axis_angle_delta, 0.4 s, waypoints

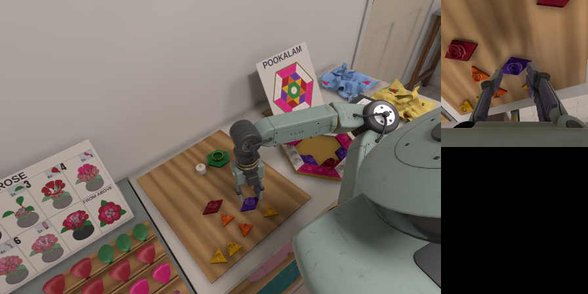R 522 93 66, 0 0 -100, -12 -99 0, 46. Base. Camera 66 314 761, 69 -23 -68, -41 -90 -12

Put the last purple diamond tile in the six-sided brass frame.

position: 0.0 0.0 -2.8; gripper: 0.6
